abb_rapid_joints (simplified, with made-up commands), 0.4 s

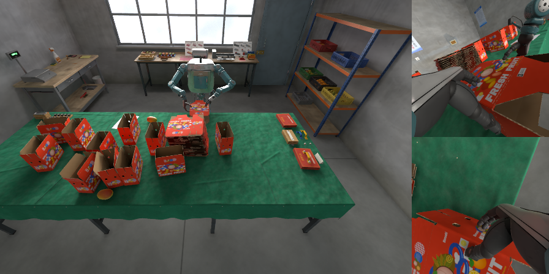R joints 57 34 -57 86 56 -61 153, 619 -126 102, 49 78 -39, 3 -46 -89, 58, tips 16 8 124, 21 80 125, 4 82 125. L joints 58 43 -59 96 69 -39 15, 566 111 143, 4 -41 -91, -83 49 -26, 96, tips 15 12 123, 21 -105 124, 4 -106 126. Torso joints 286. Base. Camera 2488 98 1322, -74 0 -67, -2 100 1
T_ROB_R: MoveAbsJ [57.5,33.9,-57.2,85.8,56.2,-61.0,153.4], v10, fine, tool0;
T_ROB_R: g_MoveTo 58.3;
T_ROB_R: Set_thumb [15.6,7.5,124.5];
T_ROB_R: Set_index [21.1,79.8,125.2];
T_ROB_R: Set_middle [4.2,81.9,124.9];
T_ROB_L: MoveAbsJ [57.7,43.2,-58.6,96.4,68.6,-39.1,14.8], v10, fine, tool0;
T_ROB_L: g_MoveTo 96.0;
T_ROB_L: Set_thumb [14.8,12.0,123.1];
T_ROB_L: Set_index [21.3,-105.3,124.4];
T_ROB_L: Set_middle [4.0,-105.9,125.6];
Set_torso [286.3];
Set_base [0.0,0.0,0.0];

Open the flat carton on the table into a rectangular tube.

T_ROB_R: MoveAbsJ [57.5,33.6,-57.4,85.3,56.1,-61.1,153.2], v10, fine, tool0;
T_ROB_R: g_MoveTo 54.4;
T_ROB_R: Set_thumb [15.1,12.2,124.5];
T_ROB_R: Set_index [21.0,79.5,125.3];
T_ROB_R: Set_middle [4.5,81.1,125.5];
T_ROB_L: MoveAbsJ [56.3,41.2,-59.4,94.3,67.3,-37.2,13.8], v50, fine, tool0;
T_ROB_L: Set_thumb [14.5,12.0,123.2];
T_ROB_L: Set_index [21.3,-106.1,124.3];
T_ROB_L: Set_middle [3.9,-106.6,125.7];
Set_base [0.1,0.0,0.0];
